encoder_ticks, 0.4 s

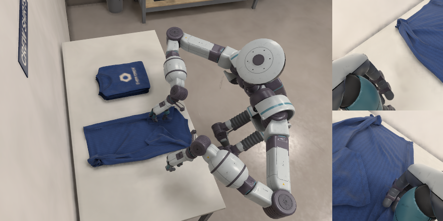R joints 126 49 -98 130 -131 82 -91, 657 -109 25, -1 0 -100, 100 -6 -1, 30, tips 21 32 153, 30 82 154, 6 84 154. L joints 119 68 -74 125 66 -81 56, 678 273 128, -7 0 -100, -100 1 7, 12, tips 21 -42 153, 30 -74 154, 6 -74 154. Torso joints 291. Base. Camera 980 808 1509, -21 -53 -82, -96 29 6
3482,2607,938,3526,553,2985,1012,30,21,32,153,30,82,154,6,84,154,3398,2816,1210,3467,2799,1126,2689,12,21,-42,153,30,-74,154,6,-74,154,291,0,0,2048

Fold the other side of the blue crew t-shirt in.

3481,2607,937,3525,552,2984,1012,24,22,35,153,30,80,154,6,81,154,3398,2816,1210,3466,2800,1126,2688,12,21,-42,153,30,-75,155,6,-75,155,291,0,0,2048
